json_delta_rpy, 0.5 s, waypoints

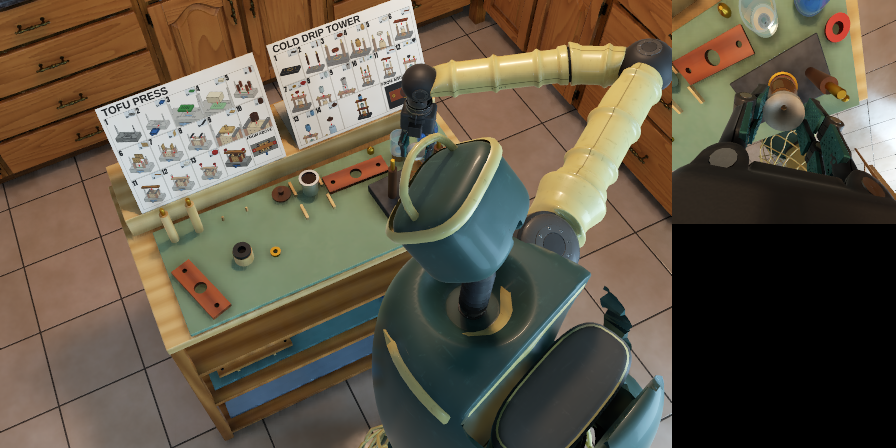R 541 -458 193, -1 1 -100, -88 -48 1, 48. Base. Camera -193 465 1627, 42 -36 -83, -71 -70 -6

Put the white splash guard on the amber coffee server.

{"arm": {"position": {"x": -2.9, "y": 6.2, "z": -33.1}, "rotation": {"roll": 0.1, "pitch": -0.9, "yaw": 0.0}, "grip": 0.36}}
